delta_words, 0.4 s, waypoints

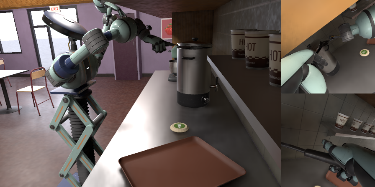R 110 154 1106, 32 95 2, 57 -17 -80, 0, tips 65 96 80, 22 40 70, 5 36 59, -11 37 48. L -154 -30 1340, 0 100 0, -98 0 20, 96, tips 15 12 123, 21 -106 124, 4 -106 125, -13 -107 122. Camera 1431, -2 31 95, 100 5 0

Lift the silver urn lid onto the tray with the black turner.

R right 57 down 2 near 32 tipaway 1 ccw 15 tipright 1t500500500i500501495m500502496r500502499 L right 0
